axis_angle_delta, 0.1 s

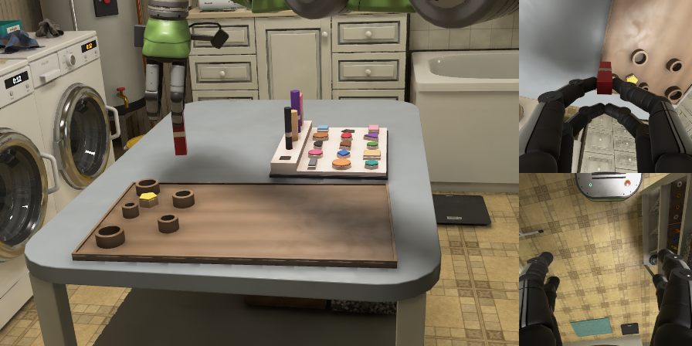R 388 -28 127, 0 0 -100, 0 100 0, 126, tips 18 -74 147, 18 74 147, -18 74 147, -18 -74 147. L 319 707 132, -4 12 -99, -92 -38 0, 13, tips 19 13 147, 18 -16 147, -18 -6 143, -18 5 143. Base. Camera -523 235 401, 87 33 -37, 34 -94 -5

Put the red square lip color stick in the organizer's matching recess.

right position: 0.0 0.0 0.0
left position: 2.4 -4.0 -0.1; rotation: -0.02 -0.02 1.00 20.5; gripper: 0.0; thumb: 0.0 -1.0 -0.5; index: 0.0 1.6 -0.6; middle: 0.0 0.7 -0.3; ring: 0.0 -0.6 -0.3
base: 0.0 0.0 0.0
